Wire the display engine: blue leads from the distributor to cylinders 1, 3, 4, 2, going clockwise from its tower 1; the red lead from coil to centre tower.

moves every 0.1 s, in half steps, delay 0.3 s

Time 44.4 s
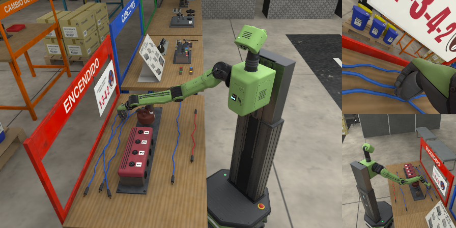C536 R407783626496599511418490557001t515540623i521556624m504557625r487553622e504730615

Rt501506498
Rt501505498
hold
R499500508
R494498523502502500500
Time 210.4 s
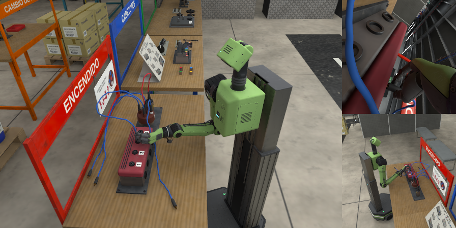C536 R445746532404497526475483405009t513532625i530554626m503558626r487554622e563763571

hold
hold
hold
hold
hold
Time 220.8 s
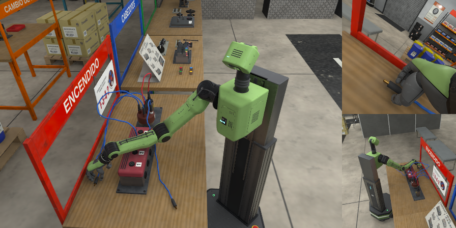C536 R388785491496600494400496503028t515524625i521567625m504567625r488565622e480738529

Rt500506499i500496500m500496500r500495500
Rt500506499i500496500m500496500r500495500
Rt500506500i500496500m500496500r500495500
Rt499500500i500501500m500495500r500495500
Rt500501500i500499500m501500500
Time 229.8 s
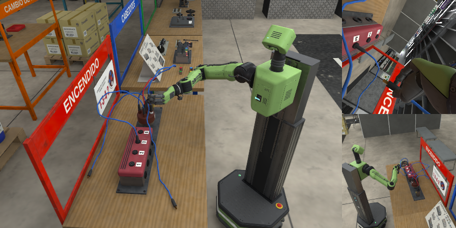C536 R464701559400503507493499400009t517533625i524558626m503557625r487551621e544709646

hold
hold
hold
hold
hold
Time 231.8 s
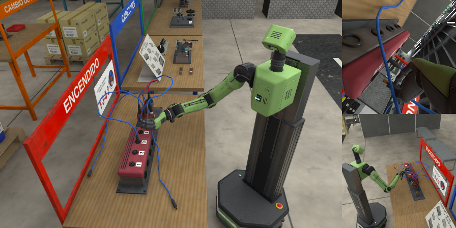C536 R450742554401502512488507401009t517533625i524558626m503557625r487551621e556747618

hold
R490498501498502498500
R480498502496506496500
R482500500
R490506499498502498500
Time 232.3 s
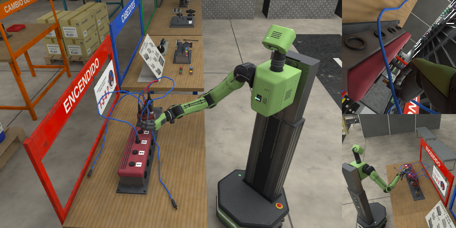C536 R449742554401503513487506401009t517533625i524558626m503557625r487551621e555747618

R496506500
R500506500
R500508500
R500510500
R500508500
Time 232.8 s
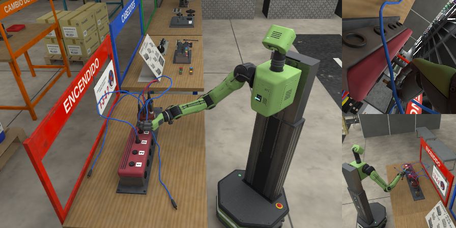C536 R447743554401505515486505401009t517533625i524558626m503557625r487551621e554747616

R500508500
R500508500500498500500
R502510500
hold
hold
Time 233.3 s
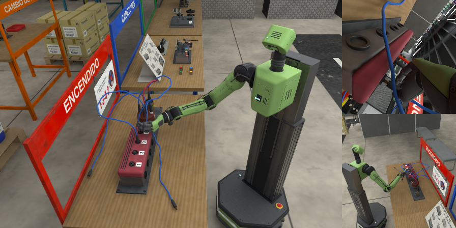C536 R447746554401505514486505401009t516533625i524558626m503557625r487551621e555748615

hold
hold
R498512502t504539481i495477490m501488495
R498520502t504542478i495475488m502487494r501495498
R498530504502502496500t505543478
R496534504501502494500t505543477i495474487m501486493
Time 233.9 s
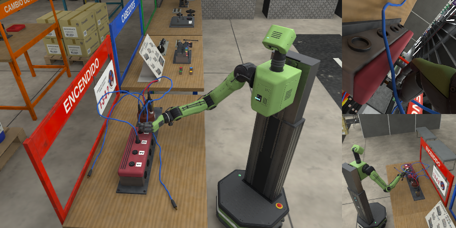C536 R447746554401504513487505401009t516533625i524558626m503557625r487551621e555748615

R497540506m500486493
R497542508501502492500
R497538510
R493540513
R491540511501504492500
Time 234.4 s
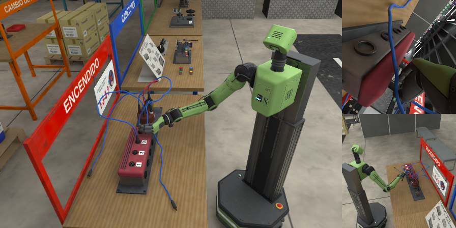C536 R447749554401505513487505401009t515533625i521558626m503557626r487551621e556749614

R489540507
R490540505
R494540505
R497540506
R497538508
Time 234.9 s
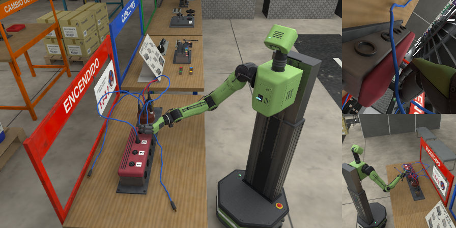C536 R447749554401505514486505401009t514533625i521558626m503557626r487550621e556749614

R497524506502502496500
R496510504500500498500
R496500502
R498494500500500500500
hold
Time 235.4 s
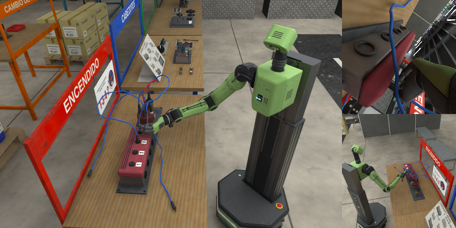C536 R447749554401505514487505401009t515533625i521558626m503557626r487550621e556749615

hold
R498498500t505543478i498474488
R500500500t502526491i499490497m500501499r499510503
R508494497498498500500t499487503i500523503m500529503r498535505
R520488496500498498500t499459500i501544499m499543501r499549502
R535480492500496498500t500453498i501543497m500538500r500540499
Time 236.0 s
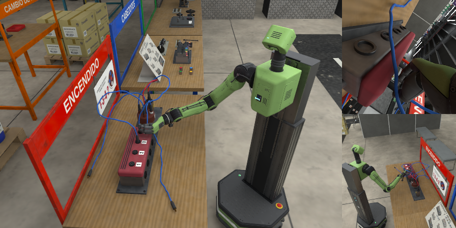C536 R447749554401505513487506401009t516533625i521558626m504556626r487550621e556748615

R548478493502496496500t500457492i499528495m501523498r502521497
R556476494502496496500i499510497m501512497r502512497
R560472492501496494500t500487495r501507498
R559470482491496491500
R555468470481498488500t500499500
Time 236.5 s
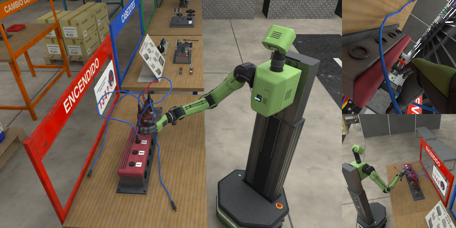C536 R457744553401508510490506401096t515483621i521606624m504603627r487602623e559747621

R541472464473500487500t500505502
R523476464469500487500t500508503
R511478465467500487500t500507503
R505480465467502487500t500505502
R501480466467502487500
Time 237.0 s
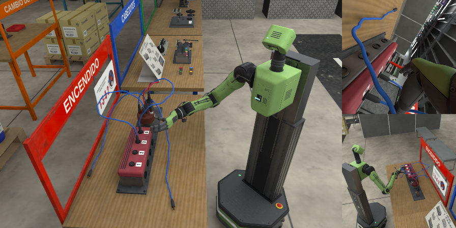C536 R469737545402520507491489401096t515483621i521606624m504607625r487607622e562750620

R496480464467502487500
R494480462467502487500
R492480463469502487500
R490478463468502485500
R488478461466502485500
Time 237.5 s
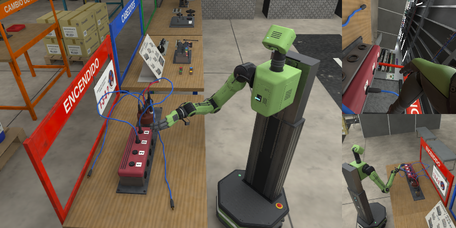C536 R469732535406533500486460409096t516487623i521606624m504607625r487607622e561754609

R486478459466500485500
R484478459471500487500
R491486475481500492500
R497496490
hold
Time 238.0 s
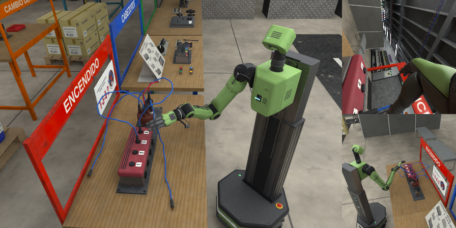C536 R466727525410543491479439424096t516488623i521606624m504607625r487607622e558755594

hold
B500500501
B500500510
B500500526
R502500498 B500500543
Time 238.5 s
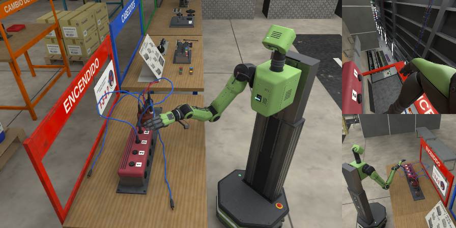C536 R466726523411545488477436427096t516488623i521606624m504607625r487607622e558755593

R502500496 B500500556
R502500496 B500500563
B500500564
B500500557
B500500545
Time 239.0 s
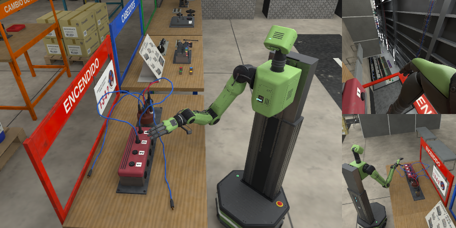C536 R475726495414545474490436424096t516488623i521606624m504607625r487607622e554755579

B500500529
R500500502 B501500512
R498500504 B507500501
B517500498
B529500499
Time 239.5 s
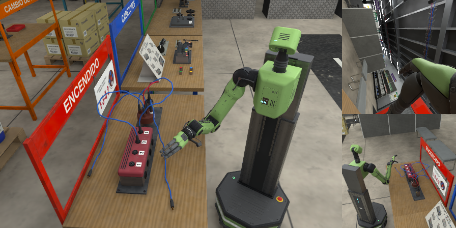C536 R486726472419545462501436423096t516488623i521606624m504607625r487607622e553755567

B540500500
B549500501
B555500502
B561500502
B565500501
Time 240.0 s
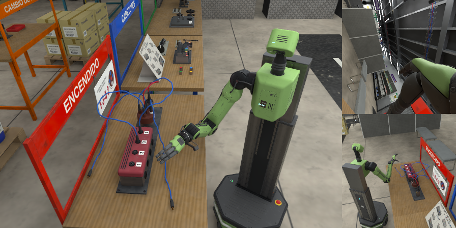C536 R478726462419544462501436423096t516488623i521606624m504607625r487607622e543755554

B566500501
B566500501
B563500501
B558500501
B551500501
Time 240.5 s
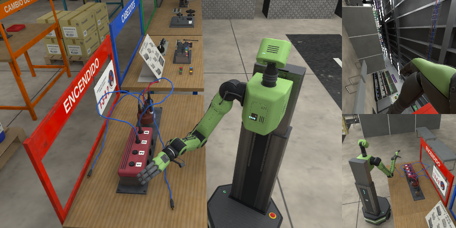C536 R459726433419545462501436423096t516488623i521606624m504607625r487607622e523755525

B543500500
B533500500
B522500500
B511500500
B503500495
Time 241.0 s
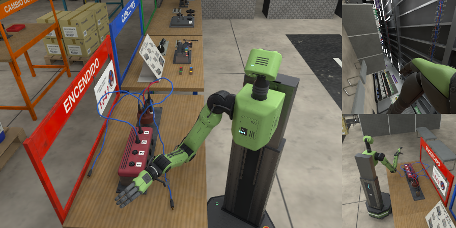C536 R442726408419545462501436423096t516488623i521606624m504607625r487607622e508755504

B499500482
R500498504 B499500465
B500500450
R498500502 B500500439
R500500502 B500500432
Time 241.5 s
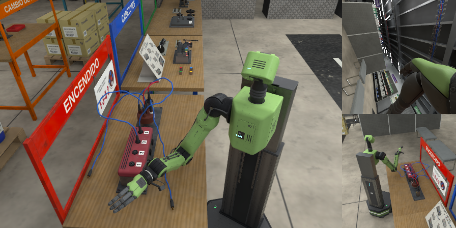C536 R436726414417544466497436423096t516488623i521606624m504607625r487607622e507755506

B500500429
R500500502 B500500430
B500500434
B500500441
R500498498 B500500453
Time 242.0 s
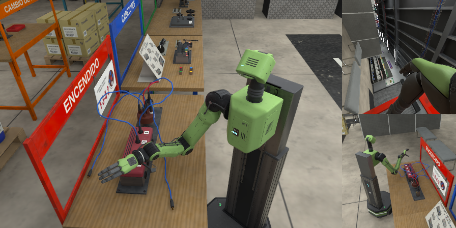C536 R422726451412544485480436426096t516488623i521606624m504607625r487607622e511755527

B500500467
R500498496 B500500483
R500500496
R500500496
hold
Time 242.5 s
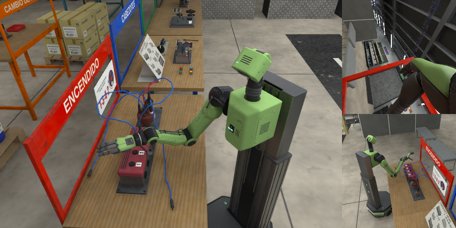C536 R416726483410544501467436431096t516488623i521606624m504607625r487607622e517755539

hold
hold
R481516510495506486500
R464534522489512473500
R460544526487516467500
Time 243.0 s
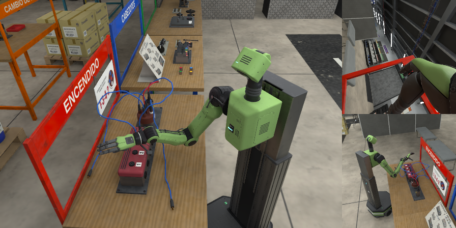C536 R416726482410545501467436431096t516488623i521606624m504607625r487607622e517755539

R462544526485516467500
R462544524485518469500
R460544524487520469500
R456544524487520469500
R454544525487520471500
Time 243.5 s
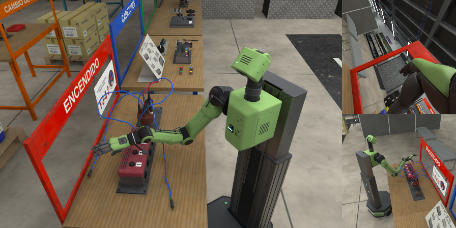C536 R407738489426568505441440445096t516488623i521606624m504607625r487607622e510751537

R456540524487522471500
R458538524487522471500
R462536524487522473500
R466534523487522473500
R472532525487524473500
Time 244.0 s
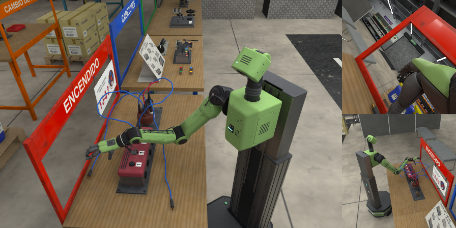C536 R397749495447584508420453464096t516488623i521606624m504607625r487607622e501745532

R476532524487524473500
R478534522487524475500
R482536520487524475500
R488540519487524473500
R492542517487524475500
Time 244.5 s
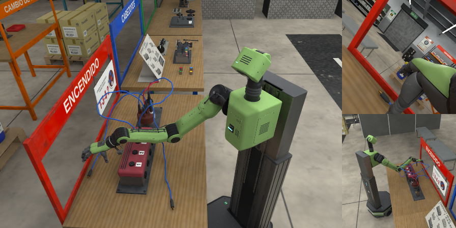C536 R389760501474596505404475491096t516488623i521606624m504607625r487607622e492736527

R495546513490518481500
R499548508493512487500
R500530504
R502510502500502498500
hold
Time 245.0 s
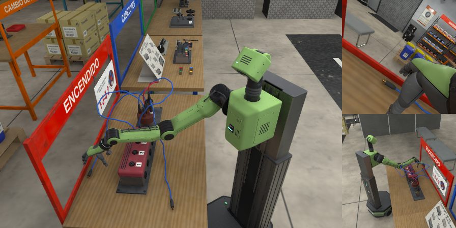C536 R388773504494600498401495511096t516488623i521606624m504607625r487607622e486728523

hold
R498516502498502500500
R496536502496504500500
R498540500496502500500
R500534498
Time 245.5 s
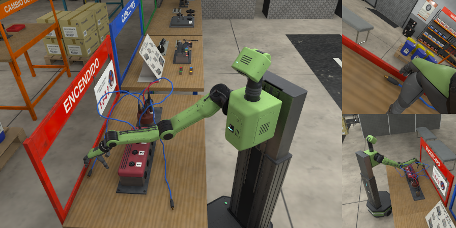C536 R388775505495600497401496512096t516488623i521606624m504607625r487607622e486728523

R500528498
R500520498500498500500
R500514500
R500508500500500500500
R500504500
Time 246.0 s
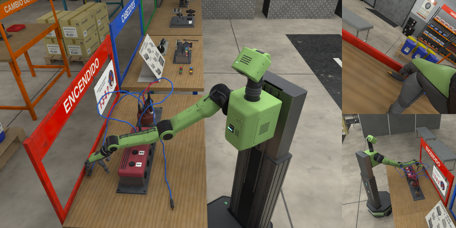C536 R387783504495600495401496513096t516488623i521606624m504607625r487607622e485727521

hold
hold
hold
Rt499505501i500495501m500494500r500495500
hold
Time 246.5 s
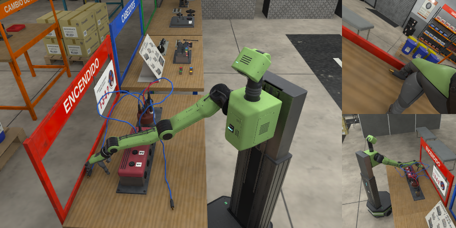C536 R387785504495600495401496512096t516488623i521606624m504607625r487607622e485726521

Rt500506501i500494501m500494500r500496500
Rt500507500i500494500m500494500r500496500
Rt500506500i500494500m500494500r500496500
Rt500505500i500495500m500494500r500496500
Rt500506500i500494500m500494500r500496500
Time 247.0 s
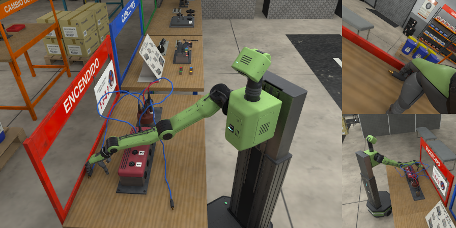C536 R387785504495600495401496512092t515493624i521600625m504600625r488602622e485726521

Rt500507500i500494500m500494500r500496500
Rt500507500i500494500m500495500r500495500
Rt500507500i500494500m500495500r500495500
Rt500506500i500494500m500495500r500495500
Rt500506500i500494500m500495500r500495500
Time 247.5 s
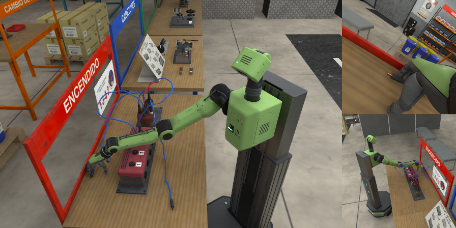C536 R387785504495600495401496512073t515503624i521590625m504591625r488595622e485726521

Rt500505500i500494500m500495500r500495500
Rt500505500i500495500m500495500r500495500
Rt500505500i500495500m500495500r500495500
Rt500505500i500495500m500495500r500495500
Rt500505500i500495500m500495500r500495500
